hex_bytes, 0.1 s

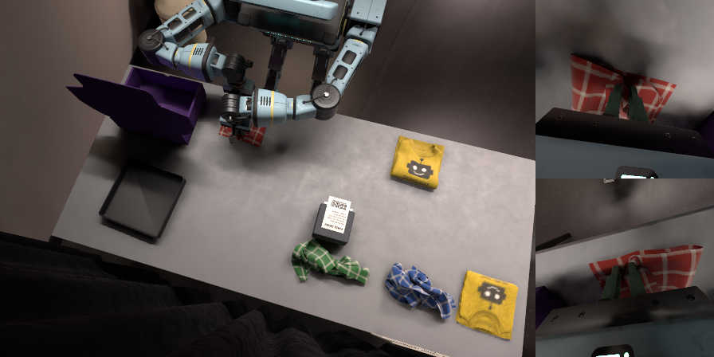R -153 1320 736, 5 100 -9, 96 -7 -27, 15. L -159 1322 608, 4 100 4, -96 2 28, 15. Base. Camera 2142, -4 95 30, 100 4 0

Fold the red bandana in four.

80B7CB7FC82281E7ECDCE80384F8027C28297FADDE800800800
